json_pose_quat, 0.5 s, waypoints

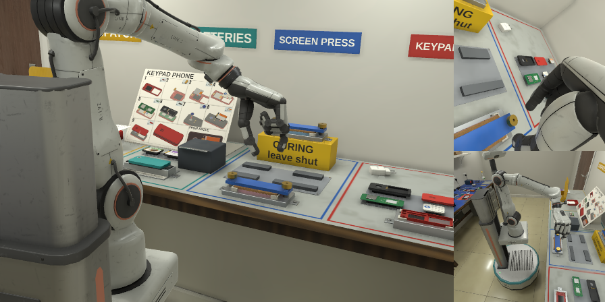R 423 -268 144, -17 -20 -97, 41 -90 11, 27, tips 21 33 176, 22 101 178, 9 62 105, -14 58 93, -30 56 84. Base. Camera -683 -430 463, 93 23 -29, 25 -97 2
{"arm": {"position": [0.423, -0.268, 0.144], "rotation": [0.079, 0.970, 0.205, -0.106], "gripper": 0.027, "thumb": [0.021, 0.033, 0.176], "index": [0.022, 0.101, 0.178], "middle": [0.009, 0.062, 0.105], "ring": [-0.014, 0.058, 0.093], "little": [-0.030, 0.056, 0.084]}, "base": [0.000, 0.000, 0.000]}

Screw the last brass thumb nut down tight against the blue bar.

{"arm": {"position": [0.427, -0.248, 0.158], "rotation": [0.103, 0.919, 0.355, -0.135], "index": [0.022, 0.100, 0.178], "middle": [0.009, 0.062, 0.104]}}
